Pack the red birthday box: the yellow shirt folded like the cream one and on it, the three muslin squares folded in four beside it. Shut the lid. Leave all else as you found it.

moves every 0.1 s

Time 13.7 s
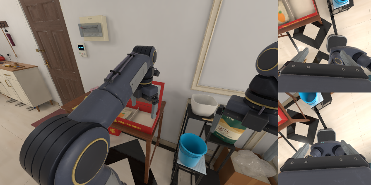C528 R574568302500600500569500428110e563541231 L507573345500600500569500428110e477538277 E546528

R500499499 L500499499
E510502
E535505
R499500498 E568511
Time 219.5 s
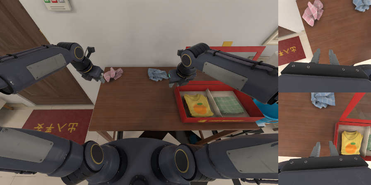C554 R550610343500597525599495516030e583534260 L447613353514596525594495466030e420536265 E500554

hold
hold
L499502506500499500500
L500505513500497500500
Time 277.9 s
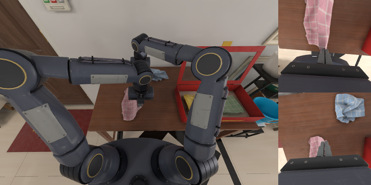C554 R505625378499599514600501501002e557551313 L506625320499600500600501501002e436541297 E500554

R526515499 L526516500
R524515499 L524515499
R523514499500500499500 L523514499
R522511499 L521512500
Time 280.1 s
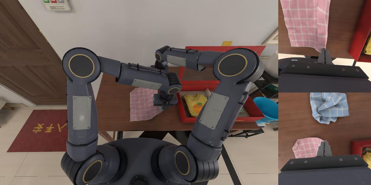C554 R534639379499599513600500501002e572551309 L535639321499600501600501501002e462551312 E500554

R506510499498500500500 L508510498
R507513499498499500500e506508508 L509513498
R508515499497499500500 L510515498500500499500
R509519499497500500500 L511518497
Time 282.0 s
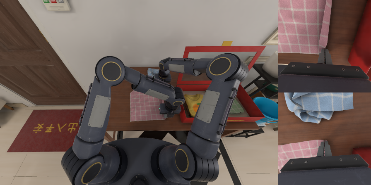C554 R542661379499600504600501502002e576561318 L545660319500600500600500501002e477562318 E500554

R498499499
hold
hold
R501499499500500500528
R502499499
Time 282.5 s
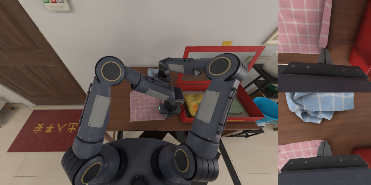C554 R542661379499600504600501502002e576561318 L545660319500600500600500501002e477562318 E500554

R502499499
R502499499
R502498500
R502498500500501499500
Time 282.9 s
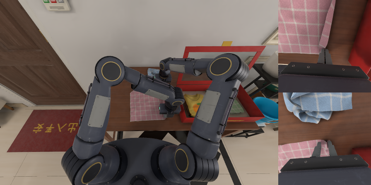C554 R544660379499600504600501502030e576561318 L545660319500600500600500501002e477562318 E500554

R502498499
R502499498
R502498499
R501496499
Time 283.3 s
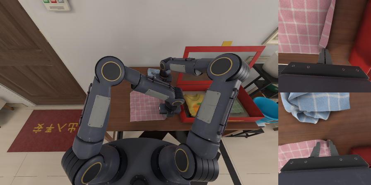C554 R545660379500600503600500501030e576561318 L545660319500600500600500501002e477562318 E500554

R499491499
R498485498
R497478498
R495475497500501500500
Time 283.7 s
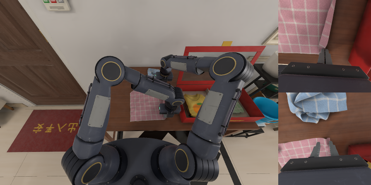C554 R544654378500600504600500501030e576558315 L545660319500600500600500501002e477562318 E500554

R489482495499507500500
R480491492499513500500
R467497490499516500500
R456497487499517500500
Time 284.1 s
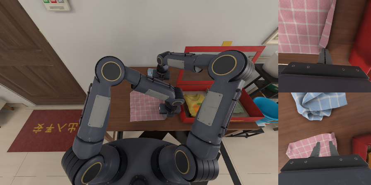C554 R536649376500600502599500485030e571555314 L545660319500600500600500501002e477562318 E500554

R449498486499516500500e474499506
R447498485499516500500
R451499486499516500500
R458499488499515500500
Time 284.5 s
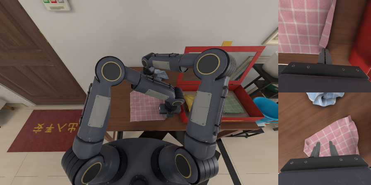C554 R515649370501600501592499462030e559554316 L545660319500600500600500501002e478562318 E500554

R468500491500513501500
R477501493500511501500
R483502494500509501500
R486504495500506500500
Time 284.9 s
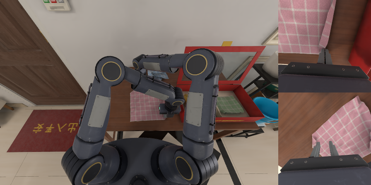C554 R504650367500600500584500446030e552555317 L545660319500600500600500501002e478562318 E500554

R489506496500505500500
R490506497500505500500
R493506497500505500500
R494506497500504500500
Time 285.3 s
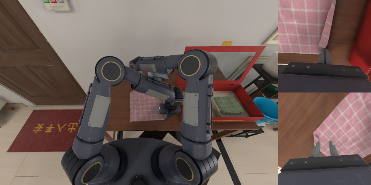C554 R500652366500600500580500440030e548556317 L545660319500600500600500501002e478562318 E500554

R495506497500504500500
R495505498500503500500
R497502499500502500500
hold
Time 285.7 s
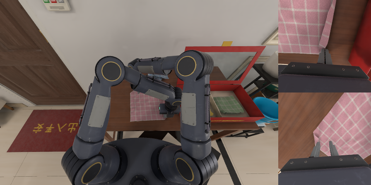C554 R498655365500600500577499436030e546556318 L545660319500600500600500501002e478562318 E500554

hold
R500500499
hold
R501500498
R504501496
R506502494
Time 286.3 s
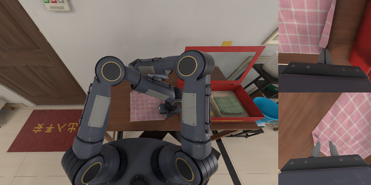C554 R499655364500600499577499436030e547556318 L545660319500600500600500501002e478562318 E500554

R506503494501500500500
R506504494
R504505495
R502508497
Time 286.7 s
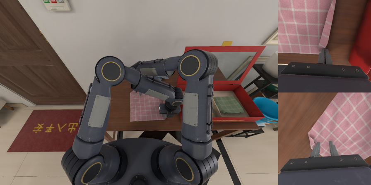C554 R501657362500600500577500436030e548555317 L545660319500600500600500501002e478562318 E500554

R500512499
R497511501
R494506504
R489501508
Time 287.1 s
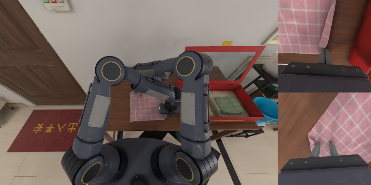C554 R500661364500600500577500436030e547557319 L545660319500600500600500501002e478562318 E500554

R486499511
R485499511e493512509
R487500510e494511508
R489500509
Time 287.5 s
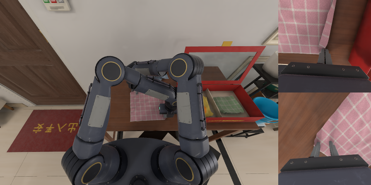C554 R494662369500600500577500436030e543562322 L545660319500600500600500501002e478562318 E500554

R489499507
R491500506
R493499506
R494500504
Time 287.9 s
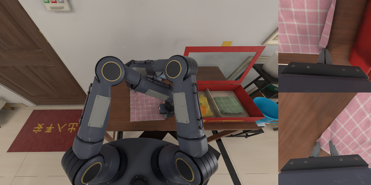C554 R491662372500600500577500436030e540565324 L545660319500600500600500501002e478562318 E500554

R494499503
R496499502
R498499501
hold
hold
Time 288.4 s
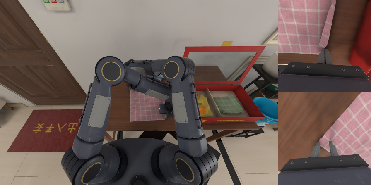C554 R489662373500600500577500436030e539566324 L545660319500600500600500501002e478562318 E500554

hold
hold
R501500499
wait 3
R501492500500498501500
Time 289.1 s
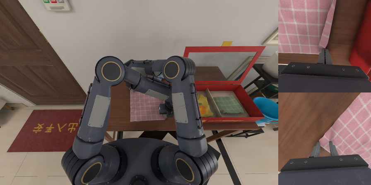C554 R490662372500600500577500436030e539566324 L545660319500600500600500501002e478562318 E500554

R501486500500497501500
R502484501500496500500
R504485501501494500500
R510485502502492500500
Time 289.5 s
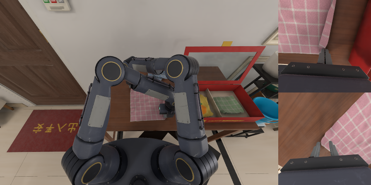C554 R490657373500600500580501440030e541563323 L545660319500600500600500501002e478562318 E500554

R517486502502491500500
R525486502502488499500
R532487502502487499500
R536491502502486499500
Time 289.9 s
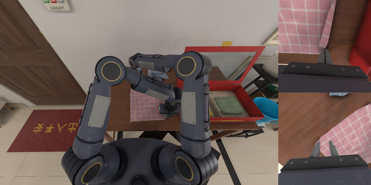C554 R501650374500600504590502456030e549559320 L545660319500600500600500501002e478562318 E500554

R538495503503486499500
R538498503503486499500
R539499502503486499500
R537500502503487499500e527497493
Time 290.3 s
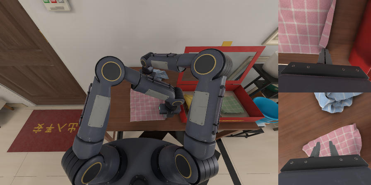C554 R515649376500600507596502473030e561555316 L545660319500600500600500501002e477562318 E500554

R535499502503489498500e525499494
R532499502502490498500e522499493
R529499502502491499500
R526500501502492499500
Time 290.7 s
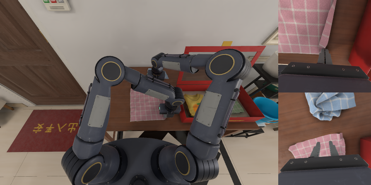C554 R531649377500599512600501491030e571554313 L545660319500600500600500501002e477562318 E500554

R523499501502493499500
R519499500501494499500
R515499500501495500500
R508500500
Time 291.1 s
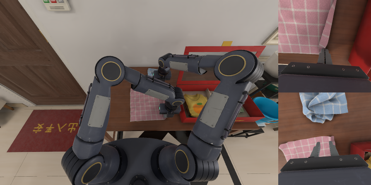C554 R540649378499599514600501501030e576553311 L545660319500600500600500501002e477562318 E500554

hold
hold
R499499499500500499500
hold
